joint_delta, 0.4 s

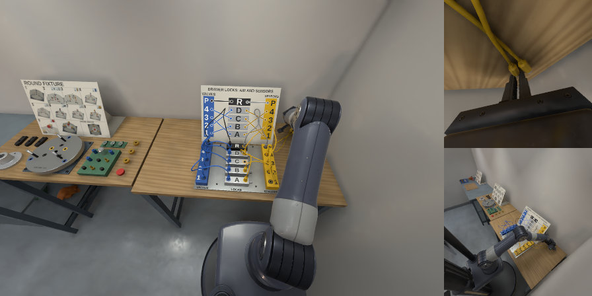R joints 14 62 59 -46 33 -110, 713 -256 20, 40 -50 -76, 77 64 -1, 7. Torso joints 502. Base. Camera 18 158 662, 63 4 -78, 6 -100 0

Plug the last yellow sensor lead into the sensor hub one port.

R497495501485542559493 B500500500
